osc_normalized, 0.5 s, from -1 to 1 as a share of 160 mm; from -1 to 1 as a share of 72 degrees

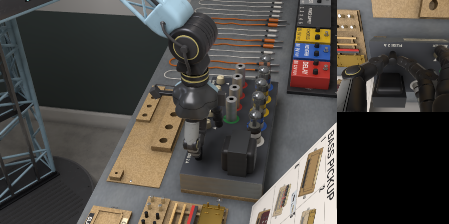R 846 142 95, 0 0 -100, -52 86 0, 14, tips 0 -20 175, 30 95 176, 0 17 178, -30 95 176. Camera 1507 -495 867, -62 52 -59, 68 73 -7

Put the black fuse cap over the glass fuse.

[0.001, -0.003, 0.001, 0.000, -0.001, -0.134, 0.76, 0.000, -0.058, 0.014, 0.000, 0.000, 0.000, 0.000, 0.084, 0.023, 0.000, 0.000, 0.000]
